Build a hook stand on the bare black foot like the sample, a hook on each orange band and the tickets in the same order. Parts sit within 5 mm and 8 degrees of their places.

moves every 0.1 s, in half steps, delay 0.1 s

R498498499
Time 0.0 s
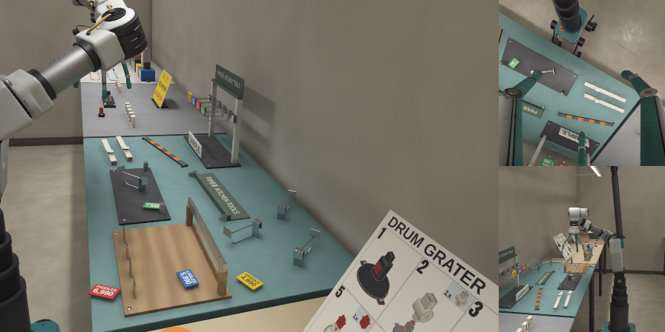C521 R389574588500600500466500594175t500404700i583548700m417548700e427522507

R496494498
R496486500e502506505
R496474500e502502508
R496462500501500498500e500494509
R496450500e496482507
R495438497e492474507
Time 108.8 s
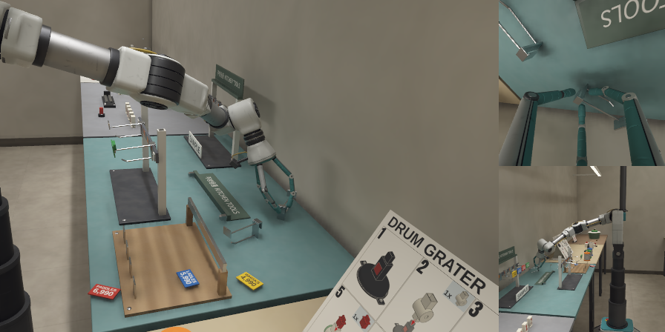C521 R537636523544587476538506592023t500482699i516509700m484509700e456541468

Rt500507497i491495496m509495496
Rt500513495i484490493m515490493
Rt500516494i482489493m517489493
Rt500513496i492491497m510490496
Rt500511497i501494500m504491498
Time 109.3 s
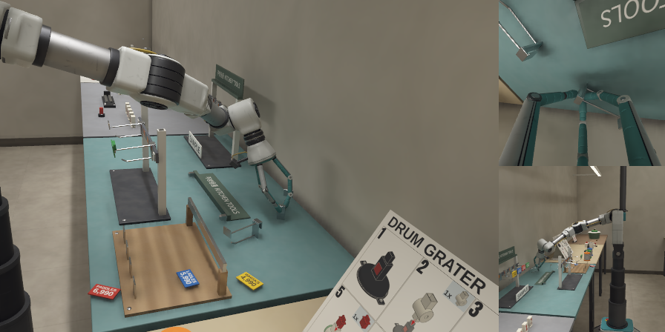C521 R537636523544587476538506592010t500484698i505506696m492508697e456541468

Ri502493500m503491498
Rt500512496i501492499m503490498
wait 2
Rt500513495i502492499m502489497
hold
R495496497
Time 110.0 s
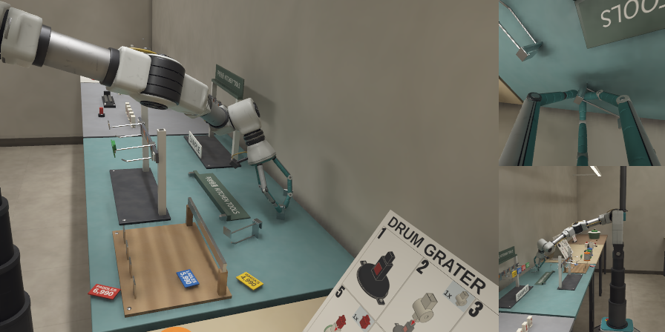C521 R537636523544587476538506592011t500484699i506506697m491507698e456541468

Ri503493500m501490498
hold
hold
R497496501i503492499
hold
hold
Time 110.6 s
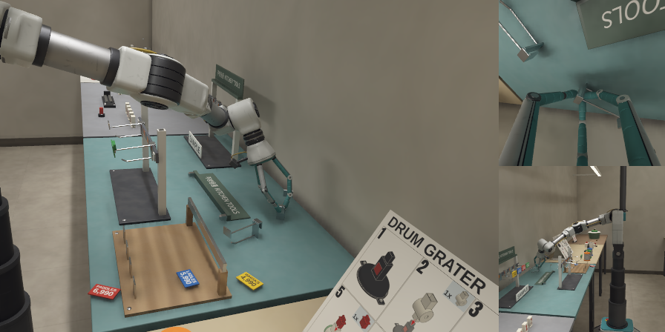C521 R537636523544587476538506592011t500483698i507505697m491506697e457541468

R497488501
R495474502
R488454505497496501500
R477436513494488506500e517456489
R456424526488474514500
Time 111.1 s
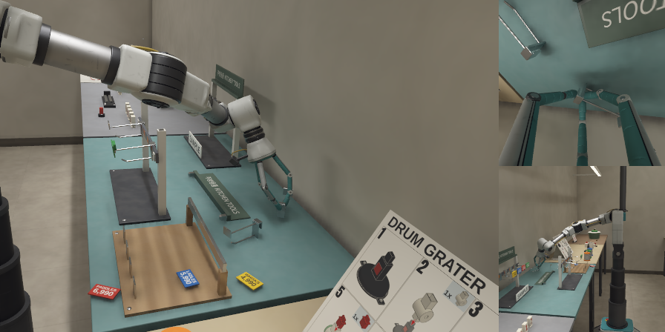C521 R537633523544587476537506593012t500483698i508505697m491507697e458539466

R437418541484462521500
R413412555477448529500t500516495i501491499m503488497
R397404567475436534500t500515495i502492499m502489498
R386396574475428537500t500516495i500490499m503487497e497432526
R383394575476424539500t500517494i498489497m505486496e491430536
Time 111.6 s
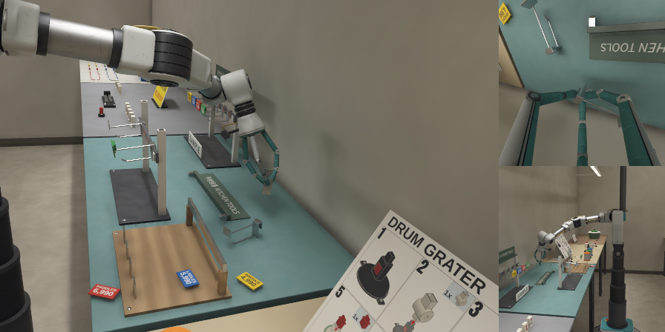C521 R521615533536591478503523597011t500483698i508505697m492506697e461524467

R382394574479424539500i497488497m506485495e487432536
R380396573482422538500i498488497m505485495
R379402566487422536500i499489498
R377410553494420536500
R374420534505420532500e515458465
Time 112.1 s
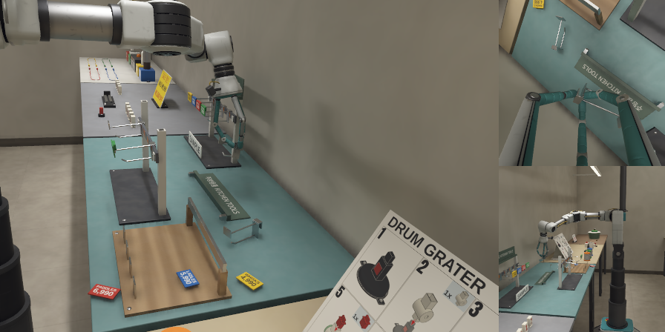C521 R496595548523596482445528579011t500483698i507504697m492506697e459511472

R371430514517418532500e530466430
R368440496528418529500e539478396
R363448484536416526500
R359452478543418521500
R359456478548418517500
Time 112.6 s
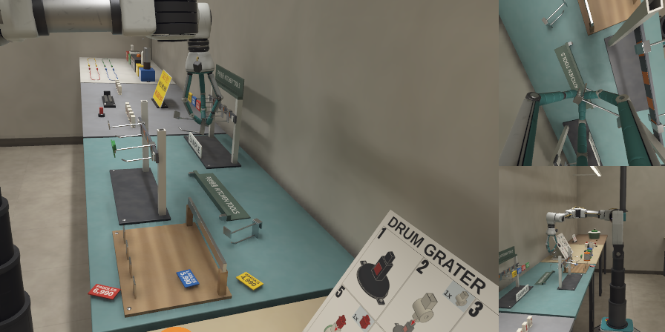C521 R469582551507600506407505536011t500483698i507504697m492506697e466507452

R361462479549422511500
R363472484549426506500
R369496497543438501500e507554429
R379524509537450500500e502558460
R398550524523468499500
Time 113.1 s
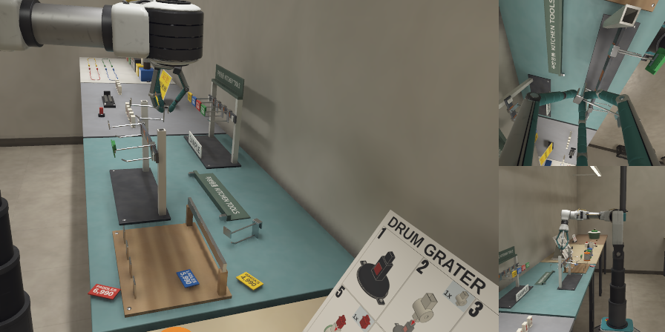C521 R441576550491592538401497484011t500483698i507504697m492506697e469516434

R417566530513482501500
R442560530506492501500t500516495i502491499m502489498
R462546523t500513496i503494500m500491499
R479526514
Rt500514495i502493499
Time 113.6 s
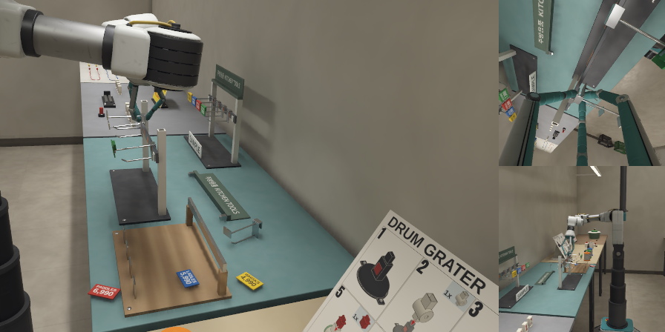C521 R426587555486589544404499473012t500483698i508505698m491506698e468525438

Rt500516495
hold
Rt500514496
hold
hold
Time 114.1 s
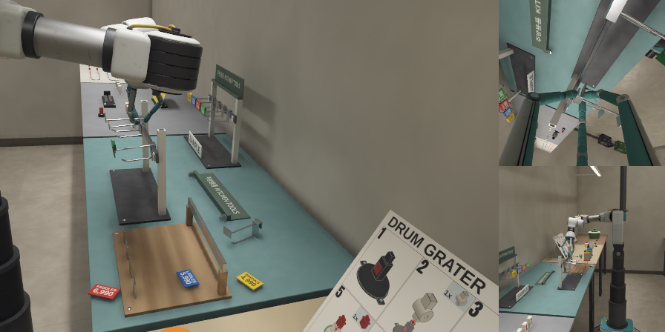C521 R426588556486589544404499473012t500483698i508505698m491506698e468526438

Rt500515495
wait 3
R503502504499500502500
R509504505498498504500
R517508507499498506500
R518510508499498506500
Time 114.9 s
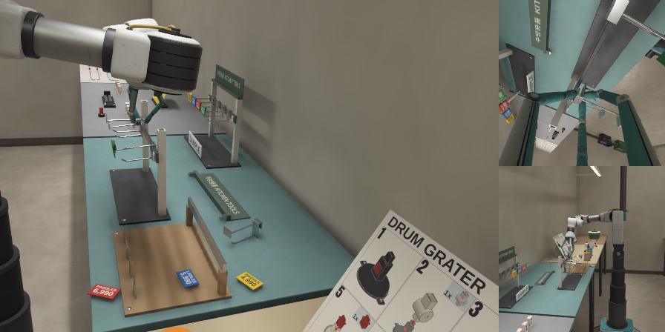C521 R427589556485589544404497472012t500483698i508505698m491506698e468526438

R515518506
R506524506
R499532502502500496500
R495536502502500492500
R494532499504500489500
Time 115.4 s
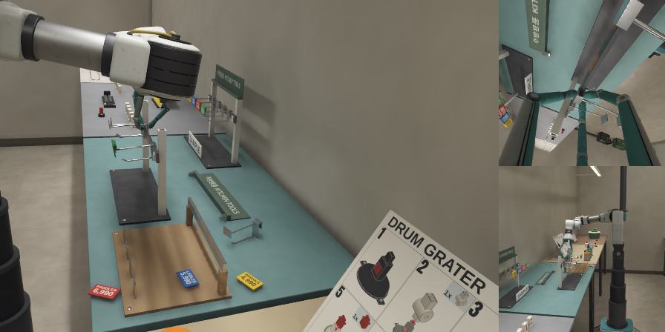C521 R429594557484588544404497472012t500483698i508505698m491506698e468530438

R494524499505500487500
R494514499
hold
Rt500514495
R496502503t500515495i500491498m503489496
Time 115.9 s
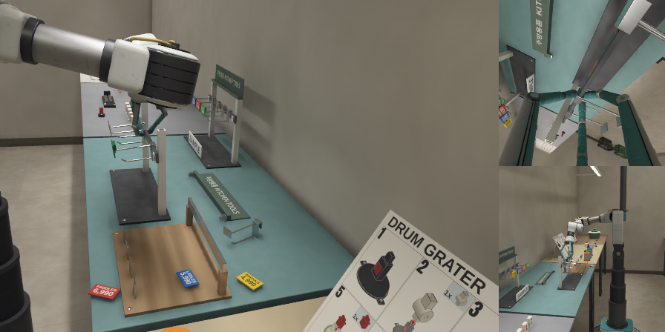C521 R429598556489588546404503472012t500483698i508505697m491506698e467532437

Rt500517495i499490498m505487496
Rt500518494i497489497m507485495
Rm506485495
Ri498489498
Ri499489498m505485496
Rt500514496i498493499m505491497
Rt500505499i500497499m501496499
Rt500499500i501500500m499500500
Rt500499500i501500500m499500500
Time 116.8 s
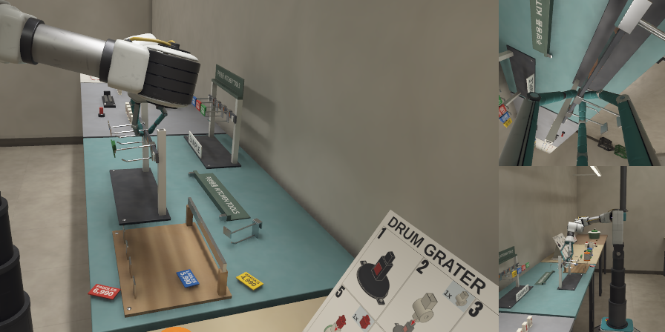C521 R429598557489588546404503472012t500482699i507505697m491506698e467532437

Rt500498500i502501500m498501500
Rt500498500i503501500m498501500
Rt500495500i508504501m493503501
Rt500495500i510505501m489505501
Ri508504501m491504501
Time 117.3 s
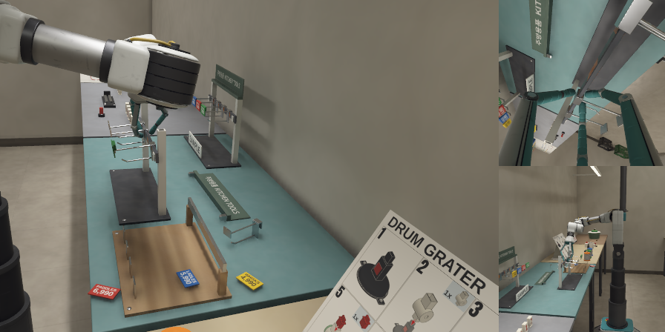C521 R429598557489588546404503472028t500476699i515509698m484510698e467532437

Rt500500501i505503501
R498496499i499500501m501499501
R498484495t500504501i498499501m503498501
R503470486t500505500
R513446477t500506498i495497498m505497498
R524430470t500501500i500499500m501499500
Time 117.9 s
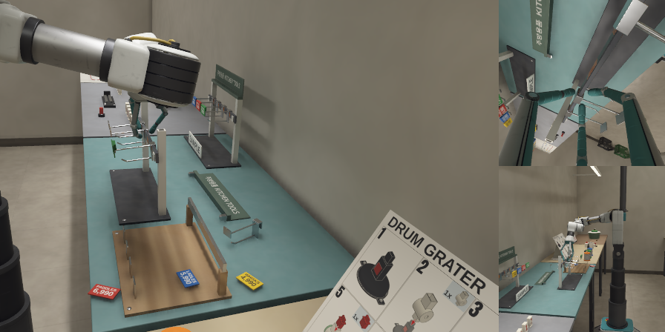C521 R430595555489588546404503472028t500480700i517510699m482511700e468530435

R539416467
R556410465i502501501
R573408458498498499500
R587412450496496498500
R595432431494494494500e498444426
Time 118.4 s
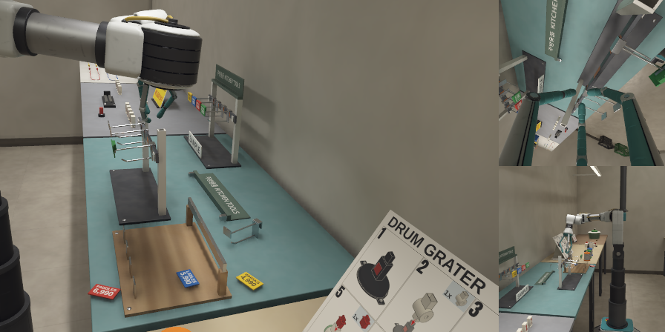C521 R438580549489588546404503472027t500480700i517510699m483510700e469521427

R598458417490492492500e494458419
R597492398487490491500e489476412
R597514389485488490500e486492410
R598532380483488489500e482500408
R597538378482486488500e481502414
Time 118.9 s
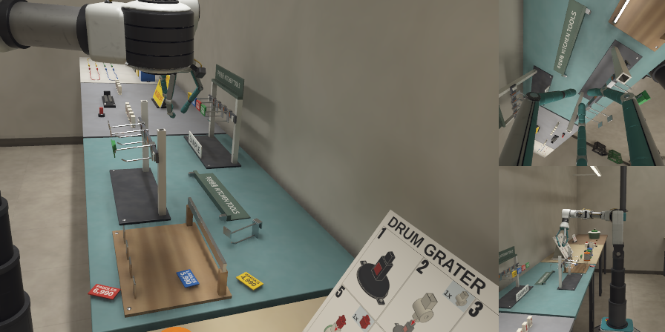C521 R459573531491591540406506466027t500480700i517510699m483510700e468513411

R597540378482486488500e478504419
R594542378482486488500e477504426
R591550384482484488500
R583562390482484488500
R571584404479484488500
